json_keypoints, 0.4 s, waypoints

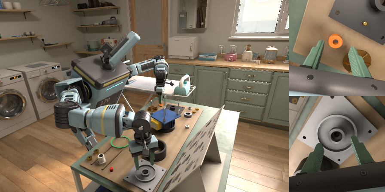R 610 -361 71, 0 0 -100, -63 -78 0, 55. L 374 274 59, 0 1 -100, 27 -96 -1, 50. Base. Camera 931 -845 633, -49 78 -39, 86 52 -5
{"right": {"points": [610.1, -361.0, 190.9, 634.0, -331.8, 71.0, 586.6, -390.0, 70.9]}, "left": {"points": [374.2, 273.2, 179.5, 383.3, 240.5, 59.2, 364.4, 307.5, 59.7]}, "base": [0.0, 0.0, 0.000]}

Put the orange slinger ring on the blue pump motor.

{"right": {"points": [609.9, -360.7, 191.2, 633.8, -331.4, 71.3, 586.6, -389.8, 71.1]}, "left": {"points": [374.5, 274.5, 168.6, 383.0, 241.5, 48.4, 364.3, 308.4, 48.8]}, "base": [0.1, 0.5, 0.000]}
